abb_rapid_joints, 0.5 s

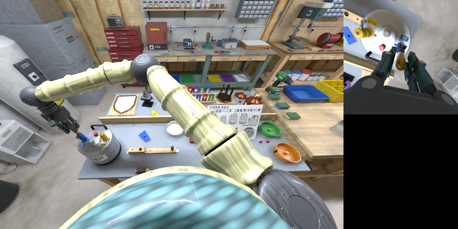R joints 100 -11 77 72 -76 -78 -89, 675 380 323, 1 1 -100, 17 98 1, 30. Torso joints 813. Base. Head -20 48. Camera 124 -27 860, 63 -23 -74, -34 -94 0
MoveAbsJ [100.0,-11.5,76.6,72.3,-76.0,-78.2,-88.7], vmax, fine, tool0;
g_MoveTo 29.9;
Set_torso [813.3];
Set_base [0.0,0.0,0.0];
Set_head [-20.0,48.0];

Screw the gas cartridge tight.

MoveAbsJ [97.9,-11.1,79.1,72.2,-79.0,-80.5,-142.2], vmax, fine, tool0;
g_MoveTo 14.9;
Set_torso [814.7];
Set_head [-19.8,48.0];
